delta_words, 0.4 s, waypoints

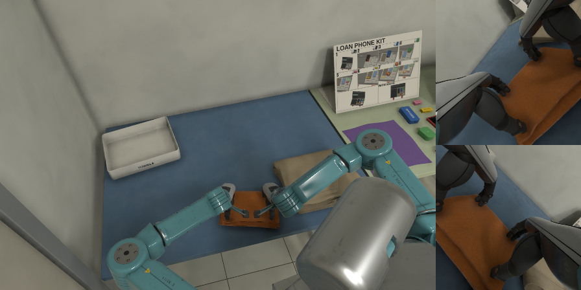R 127 952 554, 0 100 0, -11 0 99, 75, tips 15 2 124, 21 92 125, 4 92 125. L -12 953 558, 1 100 0, -17 0 -99, 75, tips 15 -2 125, 21 -92 125, 4 -92 125. Base. Camera 1781, -4 75 66, 100 6 0

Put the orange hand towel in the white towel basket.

R down 1 tipaway 0 close 26t500514500i500486500m500486500 L down 1 tipaway 0 close 23t500489500i500514500m500514500
